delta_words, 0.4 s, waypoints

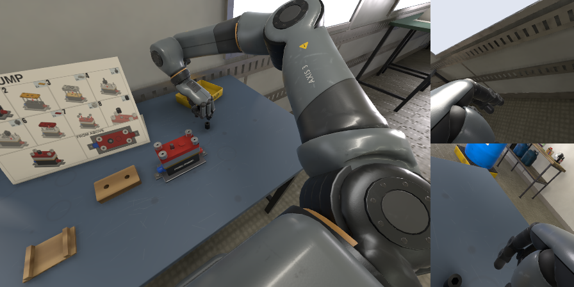R -48 371 469, -1 100 -1, 87 1 -49, 16, tips 17 24 124, 26 69 125, 6 44 75, -13 41 67. L -620 275 -150, -1 100 0, 97 1 -23, 96, tips 17 13 122, 29 -106 123, 6 -107 125, -18 -107 121. Base. Camera 1285, 0 74 67, 100 0 0

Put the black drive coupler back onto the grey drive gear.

R right 13 down 41 away 30 tipaway 1 ccw 38 open 1t500499500i500500500m500500500r500500499 L right 0 B500500500
